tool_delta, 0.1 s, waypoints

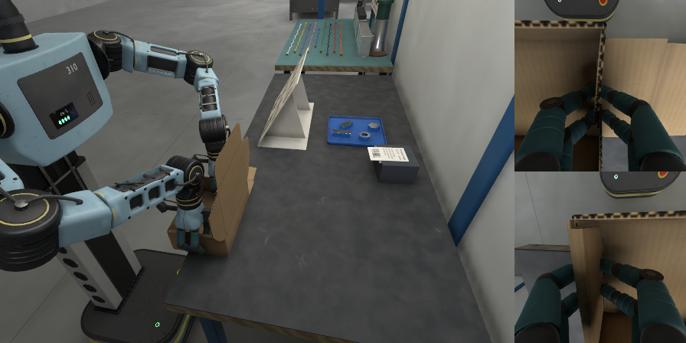R -197 614 480, -4 99 -17, 22 17 96, 2, tips 19 -13 129, 19 5 124, -19 6 124, -19 -12 129. L -141 615 698, 3 100 0, 21 0 98, 0, tips 18 3 130, 19 -10 131, -19 -6 130, -19 7 130. Base. Camera 1435, -4 62 79, 100 6 0

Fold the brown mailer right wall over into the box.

R500499508500501499498t500521488i500474483m500475484r500534476 L500500502500499500501t500488494i499520491m500516492r500483492 B500500500
